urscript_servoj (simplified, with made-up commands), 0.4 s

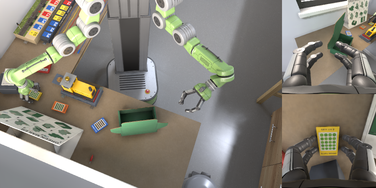R joints 58 14 49 29 38 -113 6, 351 -634 837, 0 0 -100, 89 -45 0, 68, tips 18 -42 147, 18 42 146, -18 42 146, -18 -42 146. L joints 31 -4 93 13 103 -119 51, 589 242 1093, 44 -76 -47, -87 -50 0, 34, tips 19 25 147, 18 -25 146, -18 -25 147, -18 25 146. Torso joints 732. Base. Camera 991 -36 2281, -38 5 -92, 8 100 2
right: servoj([1.0198, 0.2411, 0.8637, 0.5115, 0.6555, -1.9787, 0.0976])
right: rq_move(118)
right: set_thumb([0.018, -0.042, 0.147])
right: set_index([0.018, 0.042, 0.146])
right: set_middle([-0.018, 0.042, 0.146])
right: set_ring([-0.018, -0.042, 0.146])
left: servoj([0.5405, -0.0743, 1.6243, 0.2343, 1.7986, -2.0807, 0.8849])
left: rq_move(186)
left: set_thumb([0.019, 0.025, 0.147])
left: set_index([0.018, -0.025, 0.146])
left: set_middle([-0.018, -0.025, 0.147])
left: set_ring([-0.018, 0.025, 0.146])
set_torso([0.732])
set_base([0.000, 0.000, 0.0000])

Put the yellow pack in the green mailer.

right: servoj([1.0209, 0.2396, 0.8555, 0.5147, 0.6487, -1.9651, 0.0892])
right: rq_move(131)
right: set_thumb([0.018, -0.038, 0.147])
right: set_index([0.018, 0.038, 0.146])
right: set_middle([-0.018, 0.038, 0.146])
right: set_ring([-0.018, -0.038, 0.146])
left: set_index([0.018, -0.025, 0.147])
left: set_ring([-0.018, 0.024, 0.146])
set_base([0.000, 0.000, -0.0001])
